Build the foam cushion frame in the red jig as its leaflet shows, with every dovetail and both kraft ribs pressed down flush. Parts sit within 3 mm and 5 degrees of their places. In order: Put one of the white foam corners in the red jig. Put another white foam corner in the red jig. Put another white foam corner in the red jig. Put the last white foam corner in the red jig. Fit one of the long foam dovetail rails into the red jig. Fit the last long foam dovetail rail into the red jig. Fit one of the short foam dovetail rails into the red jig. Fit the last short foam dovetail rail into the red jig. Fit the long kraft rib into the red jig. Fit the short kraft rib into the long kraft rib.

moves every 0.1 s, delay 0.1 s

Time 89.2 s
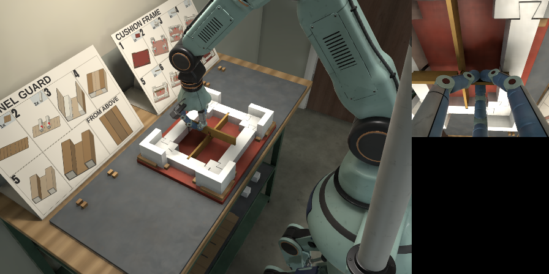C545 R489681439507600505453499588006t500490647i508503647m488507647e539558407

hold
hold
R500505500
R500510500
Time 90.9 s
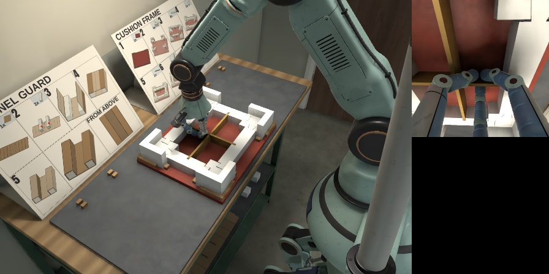C545 R489687439507600506453498588014t500485646i511505646m484509647e536560408

R504470498t500479500i520513500
R510459494499500501500i514509501m489507500
R524454486498500502500
R536454478498500503500
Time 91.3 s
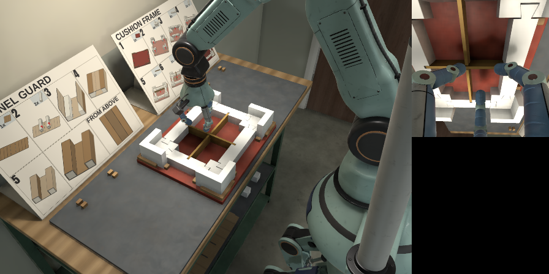C545 R495671436505600505453498588055t500465646i530517647m469518647e548551402

R544454474497500503500i501501500m499500500
R544457474497500503500
R534468479498500502500
R522480487498500501500
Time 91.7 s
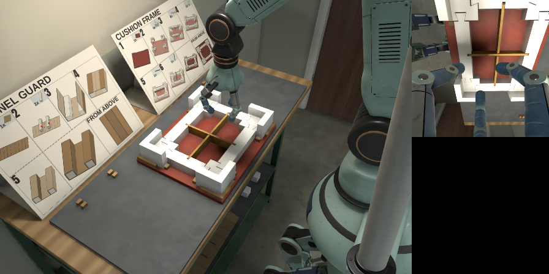C545 R512653425499600502453498588056t500464646i531518647m469518647e573540389

R510491494
hold
hold
hold
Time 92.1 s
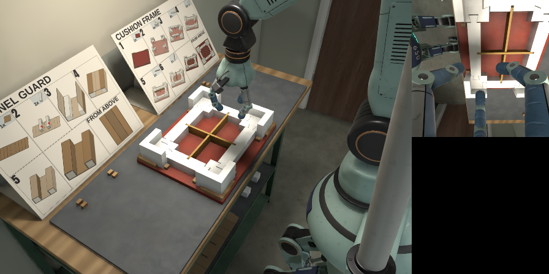C545 R515651424499600501453499588056t500464646i531518647m469518647e576539387

hold
hold
hold
hold
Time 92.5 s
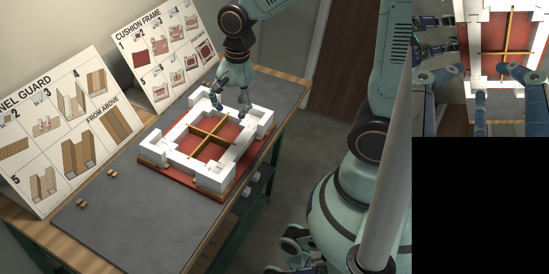C545 R515651423500600501453499588056t500464646i531518647m469518647e576539387

hold
hold
hold
hold
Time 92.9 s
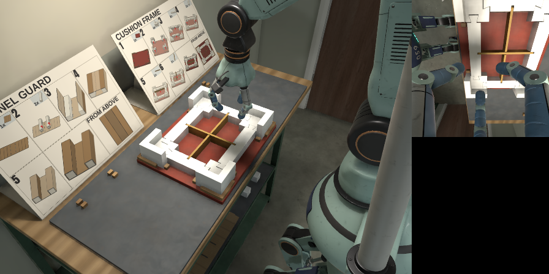C545 R515651424500600501453499588056t500464646i531518647m469518647e576539387

done
